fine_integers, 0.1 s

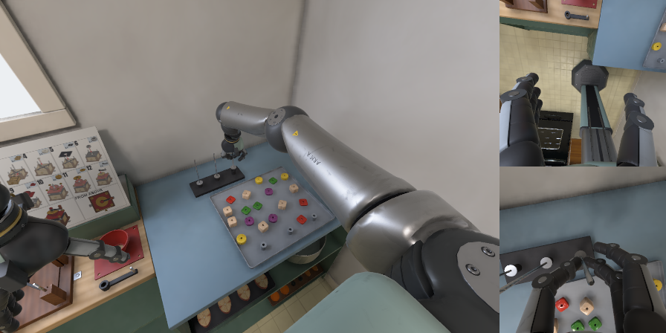R 798 -370 124, 34 -15 -93, -16 -98 9, 0, tips 0 -10 145, 23 25 147, 0 8 146, -23 25 147. L 389 133 365, 0 0 -100, 0 -100 0, 126, tips 0 76 145, 23 -74 147, 0 -74 147, -23 -74 147. Base. Head -32 42. Camera 128 -45 728, 63 -39 -67, -53 -85 0
79750,-36981,12434,29619,-2191,5393,5,0,-984,14473,2303,2484,14684,0,791,14647,-2303,2483,14683,38929,13306,36477,-31414,-14,28,12610,0,7574,14486,2303,-7402,14656,0,-7403,14656,-2303,-7403,14656,0,0,0,-5543,7282

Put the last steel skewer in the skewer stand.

79712,-36930,11350,29618,-2188,5379,0,0,-221,14148,2303,2514,14691,0,-66,14248,-2303,2514,14691,38942,13311,36471,-31411,-15,29,12610,0,7574,14486,2303,-7403,14656,0,-7403,14656,-2303,-7403,14656,-1,1,-2,-5537,7285
